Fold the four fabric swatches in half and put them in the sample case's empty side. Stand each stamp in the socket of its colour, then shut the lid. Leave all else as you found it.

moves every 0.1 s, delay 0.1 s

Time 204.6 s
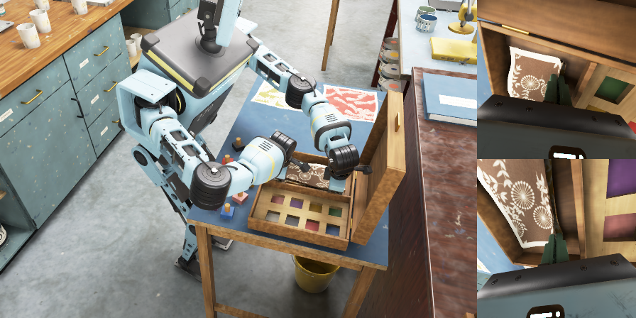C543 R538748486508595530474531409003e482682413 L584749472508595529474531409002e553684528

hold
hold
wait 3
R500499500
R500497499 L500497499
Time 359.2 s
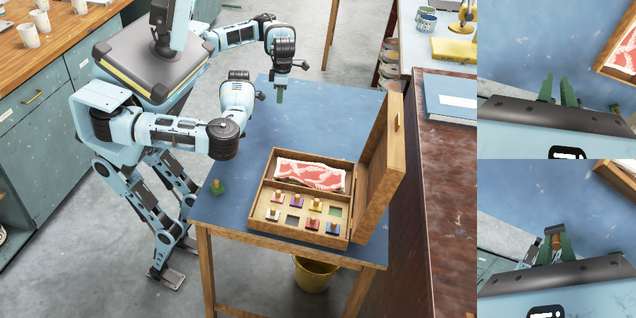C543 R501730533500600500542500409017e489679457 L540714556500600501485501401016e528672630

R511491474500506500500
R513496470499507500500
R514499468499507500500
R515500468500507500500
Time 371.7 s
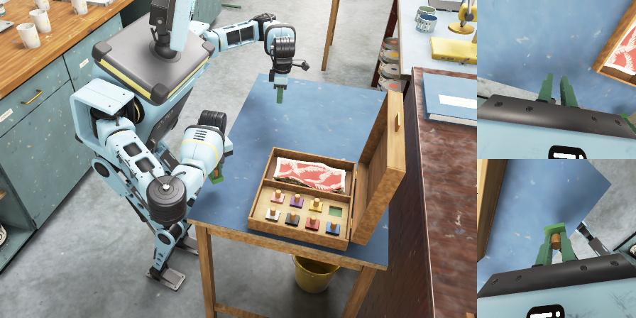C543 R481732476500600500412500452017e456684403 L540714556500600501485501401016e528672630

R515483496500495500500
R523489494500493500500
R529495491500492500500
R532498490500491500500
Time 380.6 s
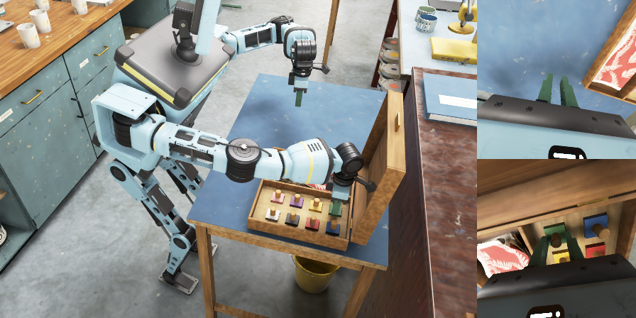C543 R579744448500600500471500404034e503683439 L557714550500600501485501401016e545672625

R500485500
R500478500
R500473501
R500471501
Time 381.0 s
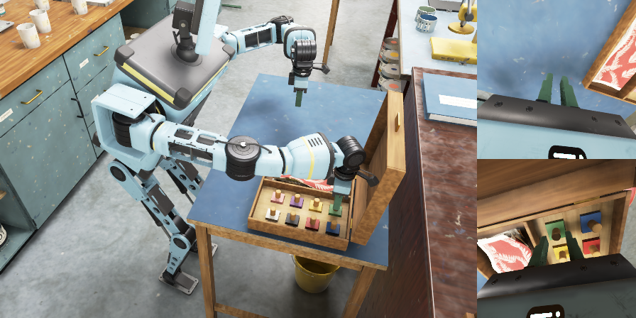C543 R579737448500600500471500404034e503680437 L557714550500600501485501401016e545672625

R501476500
R500488500
hold
hold
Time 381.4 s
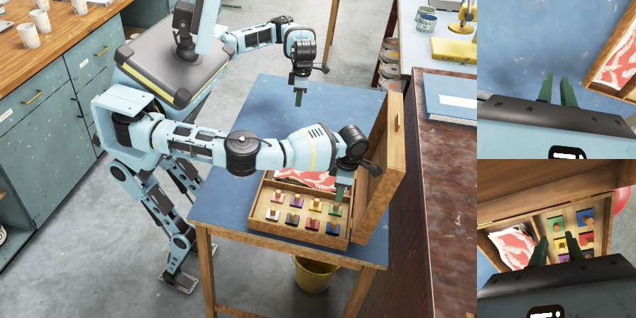C543 R579729448500600500471500404034e503675437 L557714550500600501485501401016e545672625

R499492501499500498540
R498482503498499495540
R497472504498499492540
R497465506498500491535
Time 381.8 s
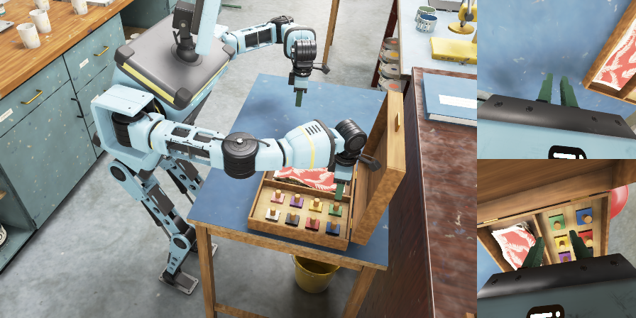C543 R578724449505600498472499404057e501674433 L557714550500600501485501401016e545672625

R498461507497500490500
R500460507497500489500
R502460506497500489500
R504460505497500489500
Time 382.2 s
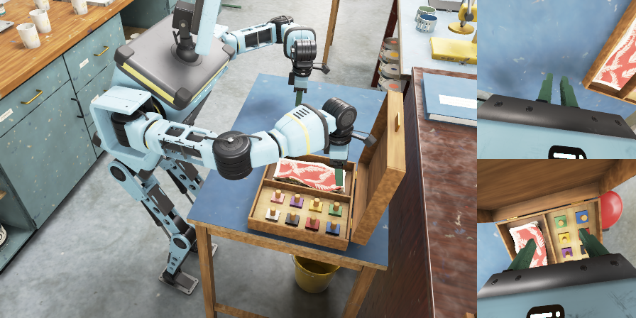C543 R578707452521598494471500404085e497666425 L557714550500600501485501401016e545672625

R505460505496500488500
R505460506496500487500
R505459506496500487500
R506459505496500488500
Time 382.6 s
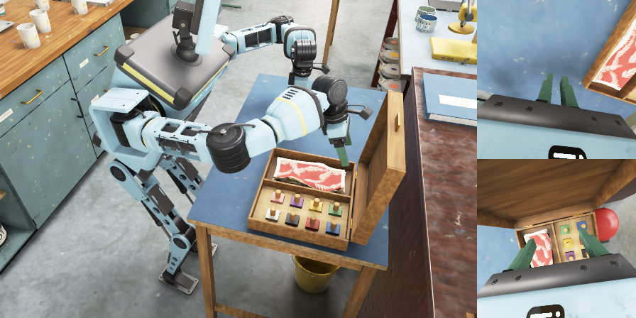C543 R580689454539591488471500404085e495658422 L557714550500600501485501401016e545672625

R506459506496500488500
R506460506497499487500
R510459504497499487500
R514458502496500487500
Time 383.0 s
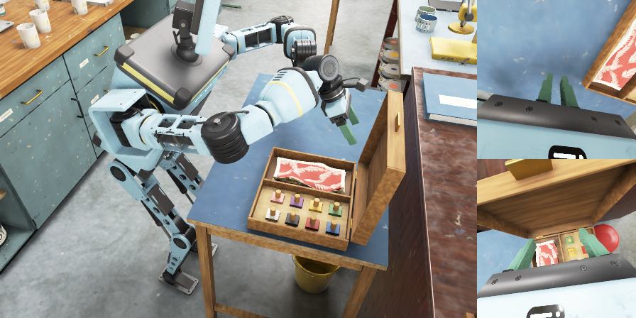C543 R583669456558580483472500404085e492648423 L557714550500600501485501401016e545672625

R520463500496500488500
R525472497496500489500
R528483495497500492500
R528493494499500495500
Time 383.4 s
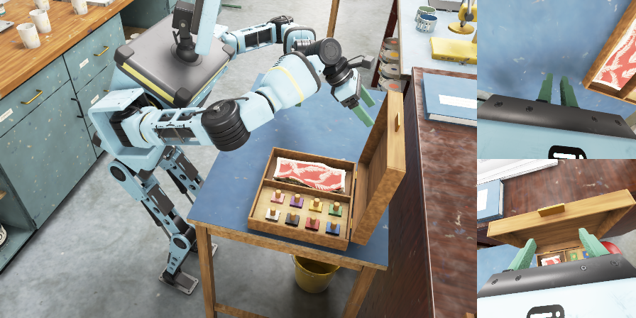C543 R592656456569570479472499404085e493644427 L557714550500600501485501401016e545672625

R523498495500500497500
R517500496499500498500
R509500497
R503500498
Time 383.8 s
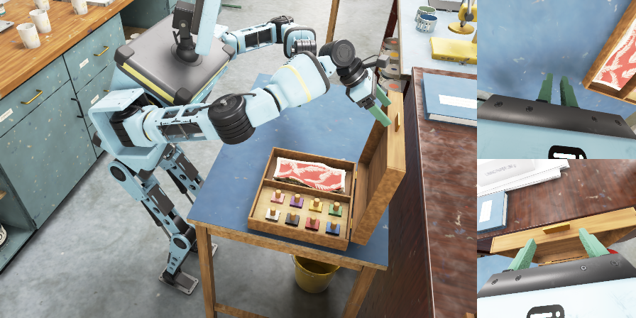C543 R601655454571567479472499404085e496644434 L557714550500600501485501401016e545672625

hold
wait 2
R501501500
R503502499
R504503499
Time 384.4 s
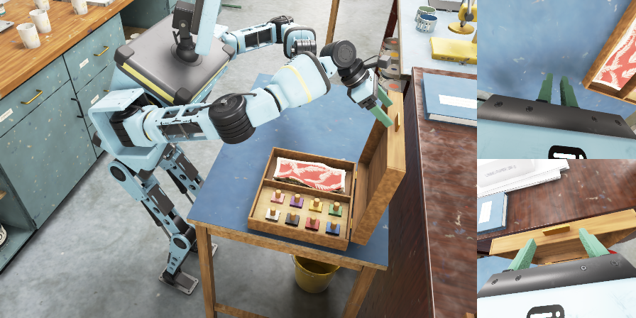C543 R602656453571567479472499404085e497645435 L557714550500600501485501401016e545672625

R505503499
R505503498
R505503498
R504503498
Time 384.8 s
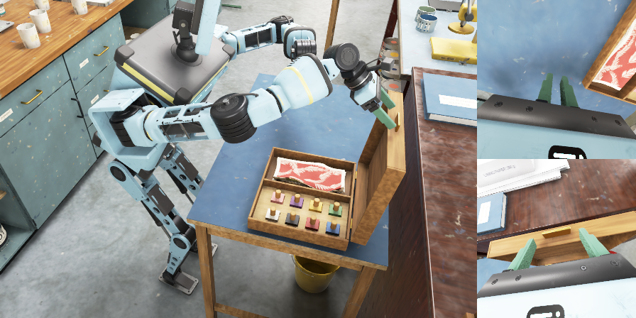C543 R604657453571567479472499404085e498645436 L557714550500600501485501401016e545672625

R504503499501500500500
R505503498
R505503499
R504503499
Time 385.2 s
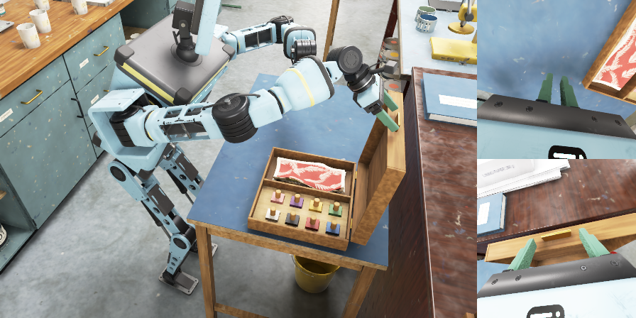C543 R606658452571567479472500404085e498646437 L557714550500600501485501401016e545672625

R504504498
R504504498
R505503498
R505503499500500499500
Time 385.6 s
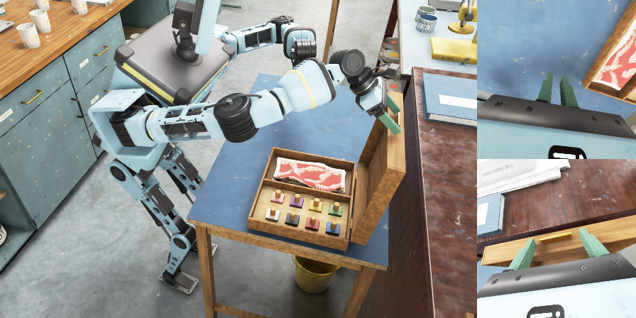C543 R607660451571567479472500404085e499647439 L557714550500600501485501401016e545672625

R504502499
R501501499
hold
hold
